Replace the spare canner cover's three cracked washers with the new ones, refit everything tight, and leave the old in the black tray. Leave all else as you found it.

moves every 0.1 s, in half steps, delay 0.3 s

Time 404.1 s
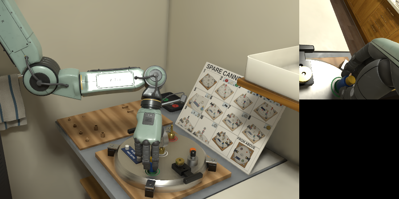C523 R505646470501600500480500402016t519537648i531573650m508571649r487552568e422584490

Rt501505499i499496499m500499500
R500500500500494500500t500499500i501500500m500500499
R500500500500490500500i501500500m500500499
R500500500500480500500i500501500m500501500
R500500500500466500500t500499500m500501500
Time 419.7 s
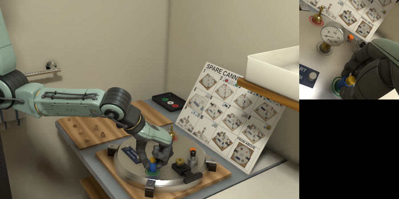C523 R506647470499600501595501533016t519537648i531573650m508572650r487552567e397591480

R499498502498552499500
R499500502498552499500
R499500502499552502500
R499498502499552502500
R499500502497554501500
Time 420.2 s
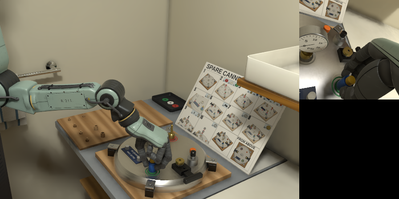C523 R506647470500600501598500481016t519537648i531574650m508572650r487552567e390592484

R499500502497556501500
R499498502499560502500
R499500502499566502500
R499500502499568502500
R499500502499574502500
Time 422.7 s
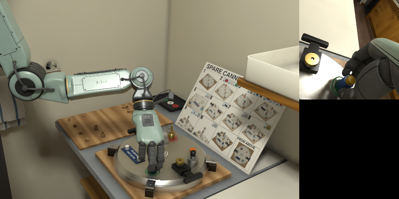C523 R506647470499600500525500403028t519532648i531579650m508578650r487551569e411588489

R500500500501438498500t500501500r500498505
R500502500501440498500
R499502497501444498500
R499500497501448498500
R500500500501448498500
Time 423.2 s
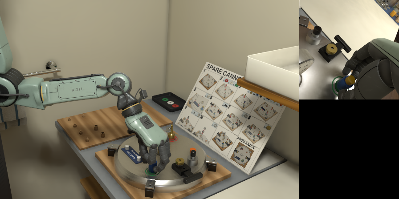C523 R505646470499600500575501434032t519531648i531582650m508581650r487549578e394592485

R500500500500448500500
R501500498500448500500
R501500498500448500500
R500500500500448500500
R498500499500446500500
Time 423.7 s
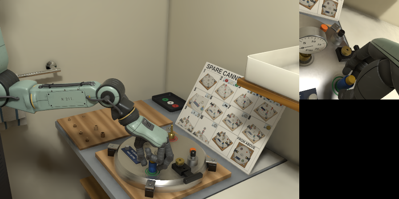C523 R506647470500600500599500485031t519531648i531582650m508581650r487548579e390592484

R501500498500444500500
R500502500502440501500
R500500500502434501500
R501500498500430500500
R501500498499424502500
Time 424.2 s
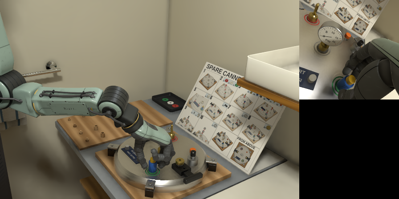C523 R506647470500600500593500537031t519531648i531582650m508581650r487548579e396592480

R502500501499420502500
R502500501501414503500
R500500500501410503500
R500498500499410502500
R500498500499410502500
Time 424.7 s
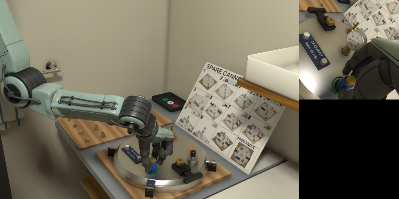C523 R506647470501600500546500589031t519531648i531582650m508581650r487548579e413587472

R499500502499410502500
R499500502499410502500
R499498502498420504500
R499498502498434504500
R499498502497454501500
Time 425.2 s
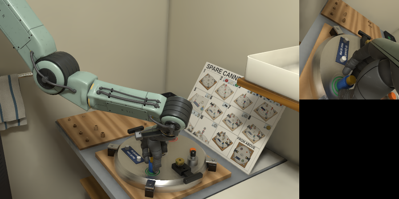C523 R506647470501600501463500593031t519531648i531582650m508581650r487548579e439573467

R498498499497470501500
R498500499497484501500
hold
R500500500
hold
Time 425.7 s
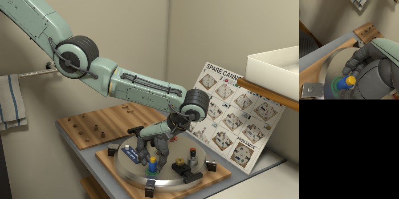C523 R506647470500600500424500566031t519531648i531582650m508581650r487548579e452563470

Ri500498500m500499500
Rt500504500i500494500m500495500
R500500500500502500500
Rt500504500i499494500m500495500
Rt500504500i499494500m500495500
R500500500500502500500t500499500i500494500m500495500
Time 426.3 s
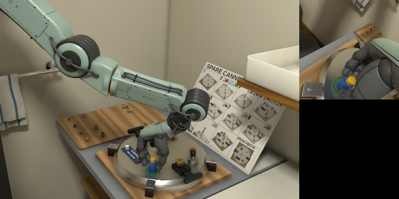C523 R506647470500600500424500565025t520533648i531578650m508578650r487548579e453562470

Rt500498500i500499499m500498500
R500500500500504500500t501507498i499496498m500498498r500500499
R500500500500510500500t501516496i498492497m500494497r500500497
R501500498500520500500t502521494i498489497m500491496r500500496
R500498500500532500500r500500496
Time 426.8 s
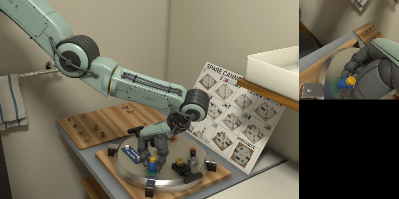C523 R506647470500600500425500566020t519534649i531573650m508573650r487548579e453562470

R500498500500548500500t502516496m499492497r500500497
R498500499501562498500t502512497i499491497m499494498r500500497
R498500499501576498500i499492497r500501497
R498500499501586498500t503515496i498491497m500494497r500501497
R498500499500590500500t503517495i498490497m500493497r500501497
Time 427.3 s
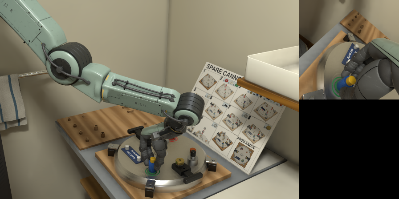C523 R506647470499600499450500586016t519537648i531573650m508572649r487548574e448567468

R498500499500590500500t503519494i498489496m500492496r500501497
R498500499501588498500
R498500499501586498500m500492497r500501498
R498500499499584497500t504519494r500502499
R497500501498580499500
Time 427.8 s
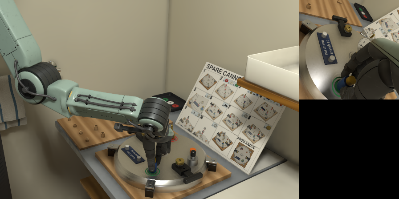C523 R506647470499600500529500596016t518537648i532572650m508572649r487550569e425582469

R497500501498574499500
R497500501498566499500
R497500501498564499500
R497500501498560499500
R497500501498556499500
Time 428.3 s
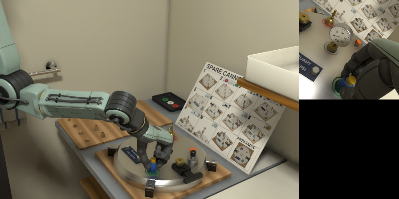C523 R506647470499600500587500550016t518537648i532572650m508572649r487552568e403590477

R499500502498554499500t505518495i497488496
R499500502498552499500
R497500501498552499500
R499500502499552502500
R499500502499552502500
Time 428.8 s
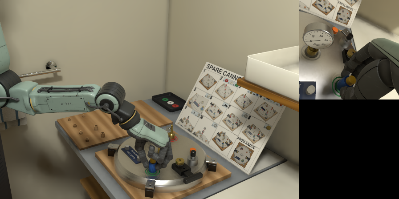C523 R506647470500600501600500497016t519537648i531572650m508572649r487552568e392592483

R499500502497552501500
R499500502497554501500
R499500502499556502500
R497500501499560502500
R498500499499566502500
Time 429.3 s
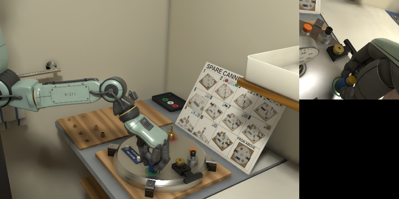C523 R506647470501600501586500450016t518537648i531573650m508573650r487552568e390592484

R498500499499570502500t509518495
R499500502499574502500
R499500502499580502500
R499500502499578502500
R497500501501568503500t512518495
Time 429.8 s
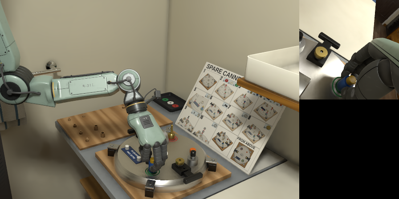C523 R506647470501600500542500409015t516538648i532572650m508573650r487552568e401591487

R497500501502552501500m499490495
R500498500500536500500t515517495i497488496m499491496
R502500501500520500500
R502500501502508501500t516518494i496486495m500495498
hold
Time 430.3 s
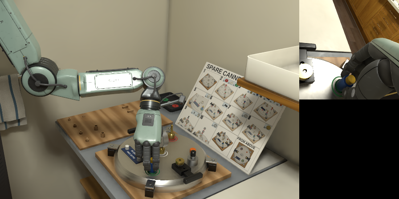C523 R505647470501600500483500401014t514538648i532572650m508571649r487552568e420585490

Rt511518494i497487495
Rt510518495i497488496
Rt505509498i498494498m500497499
R500500500500500500500t499500500i499500500m499500500
R500498500t500499500m500501500
R500496500i500501500
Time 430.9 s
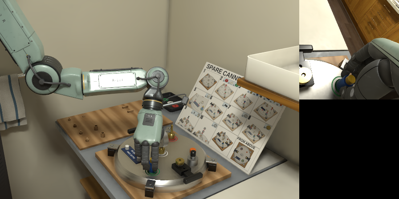C523 R505647470500600500477500403015t519538648i532573650m508571649r487552568e423584490

R500488500500496500500t501500500m500501500
R500478500500490500500t501499500i500501500m500502500
R500470500500480500500t501495500i500505500m500506500r500499501
R500464500500470500500t501490500i499511499m501511500r500498505
R500464500500462500500t500493500i499508499r500497508
R498470499500458500500t500498500m500505500r500497508
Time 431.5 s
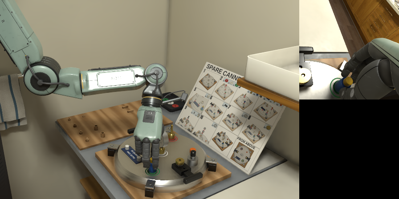C523 R506644470500600500483500401021t519535648i532576651m507574649r487552568e422584490

R500480500500466500500r500499506
R499490502500476500500i500499500r500500504
R499496502498486499500
hold
hold
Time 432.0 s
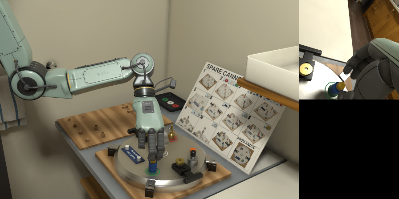C523 R506636470500600500516500401037t519528648i531585650m508584649r487548578e412588489

Rm500500501
Rt500498501i500503501m500499500
Rt500489502i498514503m499488493
Rt500475502i495528502m499474472
Rt500466499i493533498m500474455
Rt500471497i493525496m498486456
Rm501494475
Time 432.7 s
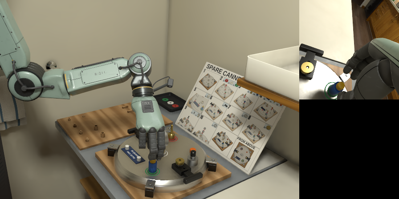C523 R506635470500600500520499402041t519524650i530589651m507580648r487549579e410588489

Ri496504498m501497491
Rm501499494
hold
Rt500505501i499494501
R508496502502494501500t500509501i499490502
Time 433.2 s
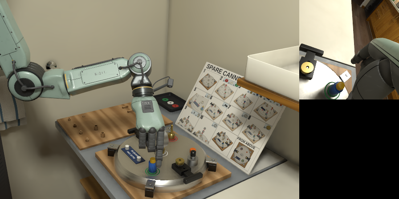C523 R506635470500600500520499402082t519488648i521624649m507553595r487548579e410588489

R518490505502486501500t500511501i500488501
R533476511500472500500t500511500i500489500
R550466517500458500500t500510500i500490500
R565462523500446500500t500510500i500490500
R576464527501438498500t500510500i500490500
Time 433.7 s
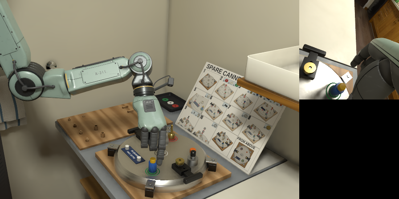C523 R507635471500600500525500403068t519496649i519614650m508553590r487549579e411588489

R581480527501434498500t500511500i500489500
R579502526501434498500t500511500i500489500
R568526525501442498500t500510500i500489500
R555544520501454498500t500510500i500490500
R536546512502470496500t500510500i501489500
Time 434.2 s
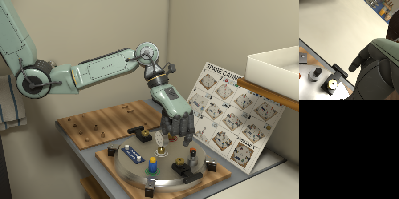C523 R523626477499600500565501424046t519511649i519599650m508553590r487549579e418586488

R519540508502482496500t500510500i500496500
R505528503t500504500i500495500
R500516500t500503500
R500508500i500498500
R500504500500500500500t501508498i501493498m500500498r500500499
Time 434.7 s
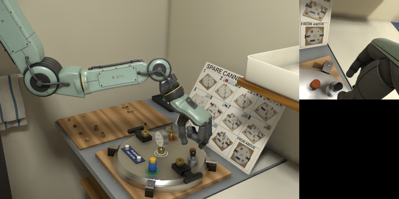C523 R539636482499600500591501460019t519529649i520581650m508553590r487549579e424584487

Rt500502500i500499500m500499500r500500501
Rt500504499i500496499m500500499r500500499
Rt501510498i502490498m500500497r500500497
R498504499t500499501i500502501m500500501r500500501
R498512499m500500502r500500502
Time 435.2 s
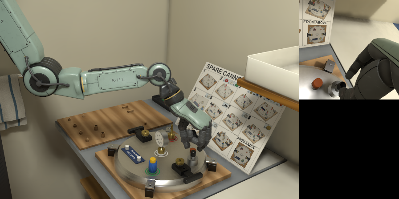C523 R539638482500600500592500460010t520535648i521576649m508553589r487548579e423584487

R500522500
R499530502
R497526501t500499500
R498516499
R500508500
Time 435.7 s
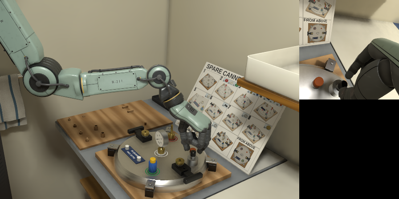C523 R539641482500600500592500460011t520535649i521578650m508553590r487549580e423584486

hold
hold
Rt500502500i500498500
R500500500500498500500t500506500i500495500
Rt500506500i500494500
Rt500506500i501494500
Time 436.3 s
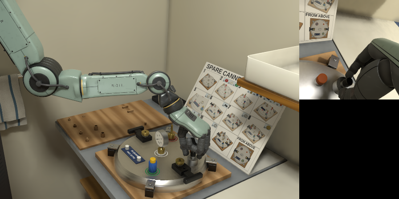C523 R539645482500600500592500460012t519534649i521578650m508553590r487549580e423584487

R498500499500498500500t500505500i500498500
Rt500504498i501494498m500500499
Rt501510496i502488496m500500496r500500497
R500500500t501516495i503482494r500500496
R500496500500498500500t502517494m500500496
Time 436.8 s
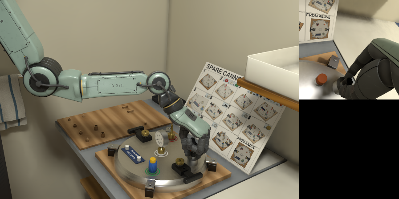C523 R539645482500600500592500462004t520540650i521573651m508553590r487549580e423584486

R499492502t502517495m500500496r500500497
R500482504500498500500m500500496r500500497
R497472510500494500500m500500496r500500497
R491462522500484500500m500500496r500501497
R486452535500474500500t503516495m500500496r500501497
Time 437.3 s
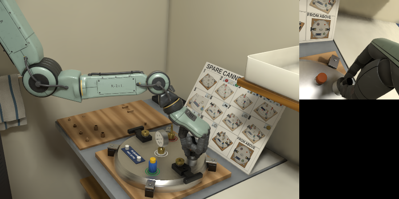C523 R538645482500600500593500463002t519541648i522571650m508553584r487549576e423584486

R481444553500462500500
R476440567500452500500m500501497r500501497
R471448575502446501500
R470458579502444501500
R471476580502442501500t504516495r500501498
